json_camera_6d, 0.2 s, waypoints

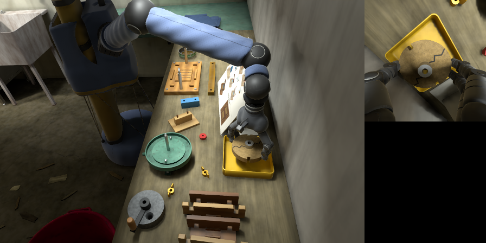R 249 89 930, 9 74 67, -66 -46 59, 114, tips 0 -70 177, 15 67 178, -15 66 178. Base. Camera 796, -9 -74 -67
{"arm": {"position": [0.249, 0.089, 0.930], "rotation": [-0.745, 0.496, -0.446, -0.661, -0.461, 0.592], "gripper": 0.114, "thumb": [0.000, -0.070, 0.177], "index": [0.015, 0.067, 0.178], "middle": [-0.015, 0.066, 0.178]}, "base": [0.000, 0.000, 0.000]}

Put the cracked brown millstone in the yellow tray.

{"arm": {"position": [0.257, 0.105, 0.944], "rotation": [-0.745, 0.497, -0.446, -0.661, -0.458, 0.595], "gripper": 0.099, "thumb": [0.000, -0.030, 0.174], "index": [0.015, 0.034, 0.177], "middle": [-0.015, 0.036, 0.177]}, "base": [0.000, 0.001, 0.001]}
